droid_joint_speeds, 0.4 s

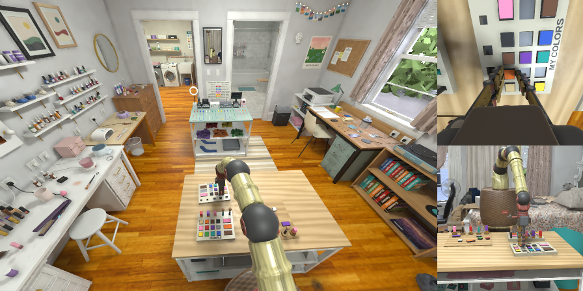R joints 3 63 20 57 0 41 -85, 760 -34 40, -1 0 -100, 99 -12 -1, 33. Torso joints 387. Base. Camera 65 169 1092, 76 -20 -61, -25 -97 0

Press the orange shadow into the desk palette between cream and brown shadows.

[0.00, -0.17, 0.09, 0.18, 0.00, -0.10, 0.00, 0.74, 0.000, 0.000, 0.000, 0.000]
